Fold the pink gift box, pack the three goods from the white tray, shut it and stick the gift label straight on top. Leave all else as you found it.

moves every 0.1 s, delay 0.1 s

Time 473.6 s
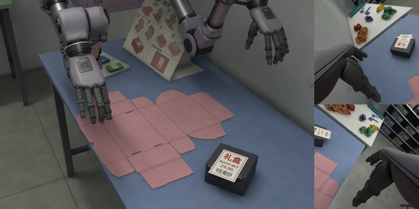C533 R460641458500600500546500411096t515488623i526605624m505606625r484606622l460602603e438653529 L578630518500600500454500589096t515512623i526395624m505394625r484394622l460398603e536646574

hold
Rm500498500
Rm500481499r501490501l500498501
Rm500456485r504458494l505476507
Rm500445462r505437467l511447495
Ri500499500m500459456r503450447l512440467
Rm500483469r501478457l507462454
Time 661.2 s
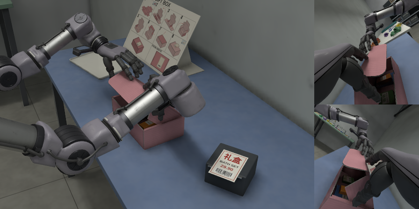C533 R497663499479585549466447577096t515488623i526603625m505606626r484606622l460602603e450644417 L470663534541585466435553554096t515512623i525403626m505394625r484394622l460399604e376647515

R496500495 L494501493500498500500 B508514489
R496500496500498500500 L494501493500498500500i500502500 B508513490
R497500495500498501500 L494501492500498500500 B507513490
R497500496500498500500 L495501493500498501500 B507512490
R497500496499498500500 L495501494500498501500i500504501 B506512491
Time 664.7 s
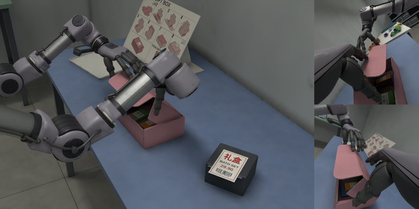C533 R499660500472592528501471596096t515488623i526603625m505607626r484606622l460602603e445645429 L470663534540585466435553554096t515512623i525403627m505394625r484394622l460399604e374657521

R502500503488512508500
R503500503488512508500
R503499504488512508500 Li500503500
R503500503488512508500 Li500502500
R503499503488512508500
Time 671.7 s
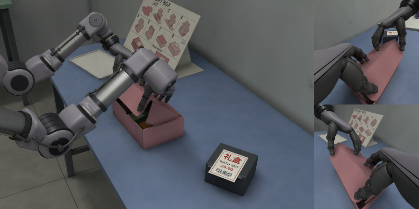C533 R491666506461589525543494590076t515500626i524589626m505592625r486587622l464584611e433650438 L475666534504589454400506503072t515496625i524411625m505407625r486413622l463413609e388650513

R502504502508495498500i500498500 L502504501498505492500r500501500
R503504502508494498500t500503500i500498499m500499500l499503499 L503504502498506492500t500495500i500504500m500502500l500502500
R503503503507494498500t500504500r500499500 L504503502498506493500i500504500
R502501503t499506500i500498500m500498500r500498500l500502499 L504501501t499494500i500504500m500503500r500501500l500502500
R501499503t499508500i500496500m500496500r500497500l500500499 L504500500t499493500i500504500m500503500l500502500
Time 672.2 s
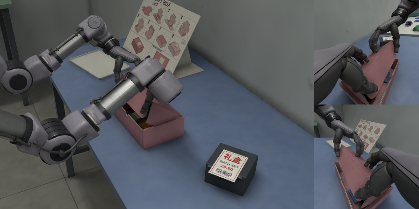C533 R492668507461586532533481592072t516502625i524586625m505591625r486586622l464584611e435651433 L476667534511586451403519513066t516494625i524415625m505410625r486414622l464416609e385651517

Rt500509500i500495500m500496500l500500499 Lt499491500i500505500m500503500r500501500
R500500501t500509500i500494500m500496500r500497500l500500498 L501500499t500490499i500506500m500503499r500501500l500502500
Rt500510500i500493500m500495500r500496500l500500498 Lt500490499i500506500m500503500
Ri499492500m500495500r500495500l500498498 Lt500491499i500508500m500503500r500501500l501503500
Rt500502500i500494500m500497500r500496500l500498499 Lt500491499i499510499m500504500r500501500l501504500
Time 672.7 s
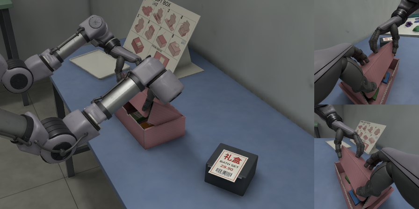C533 R493667508461586532534481592059t515510625i524583626m505585625r486582622l465580610e436651434 L477667534511586450403519512058t515489624i524417625m505415625r486415622l465419609e385651517

Rt500502499i500493499m500497499r500496500l501497500 Lt500494500i500508500m500504500l501504500
L499501499t500496500i500506500m500502500
Rt500504499m500497500r500497500l500498500 Lr500501500
Rt500506500i500494500r500497500l501497500 L499501499
Rt500507500m500497500 Lt499497500i500505500
Lt499499500i500504500
Rt499505500r500498499 Lm500499500
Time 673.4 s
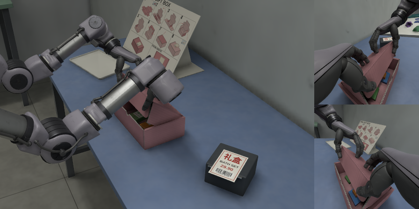C533 R493667508461586533534480592056t516510625i523580625m505581625r487576622l466575609e435651434 L477667534511586450403520512055t515488625i524419626m505417625r486416622l466423609e385651517

R499501499500500499500t499502500i500496500m500498500 L499502499501501499500t500500499i500503500
R497505498502500496500i500497500 L496505498503501496500
R495509496504500493500t499501500m500499500r500501500 L494509496504500493500t500501500
R493511495505500491500r500500501 L493511495505500491500
R494511496505499490500t499501500i500498500m500500501 L493511496505500490500
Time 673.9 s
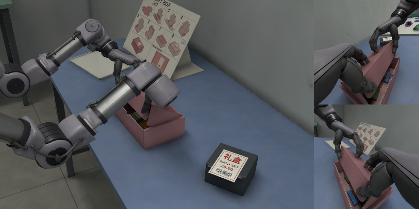C533 R491669507468587537532474591057t516509625i523580626m505581625r487575621l466574609e432654432 L476670533518587454404526514058t515490624i524418626m505416625r486416622l466423609e383654515

R495510497505499491500 L494511497505500491500
R496510497505500492500r500499500 L495510498505500492500t499499500
R496509498504500493500 L497509498504500494500
R497507498502500495500 L497507498503500495500
Rt498501500
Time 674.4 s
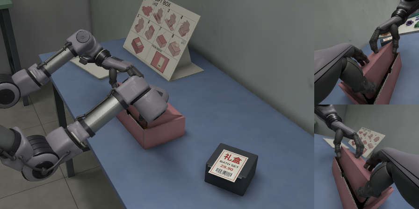C533 R489674506481588544528461588058t516508625i523580626m505581626r487575622l466574609e424661428 L474675532531587462409539516058t516490624i524418626m505416625r486416622l466423609e375661510

R500501500500499499500
Rm500499499
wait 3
Rt498502500
L501500501
hold
hold
